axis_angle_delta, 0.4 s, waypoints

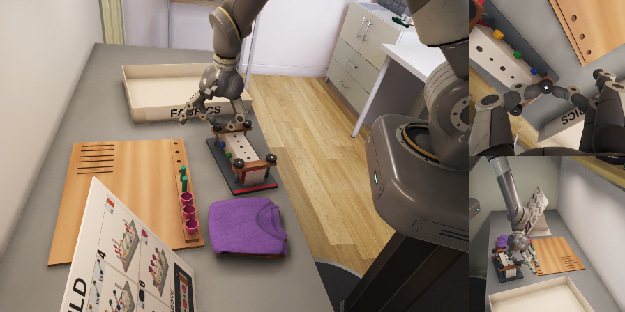R 523 -172 84, 0 0 -100, 98 -17 0, 19, tips 0 -23 158, 30 95 176, 0 19 161, -30 106 171. Camera 367 574 588, 10 -77 -62, -96 -23 14

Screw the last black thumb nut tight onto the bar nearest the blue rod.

position: -0.1 0.0 -0.1; rotation: -0.01 0.00 -1.00 49.6; gripper: 0.4; thumb: 0.0 0.9 -0.4; index: 0.0 0.0 0.0; middle: 0.0 -1.4 -0.8; ring: 0.0 0.2 -0.1
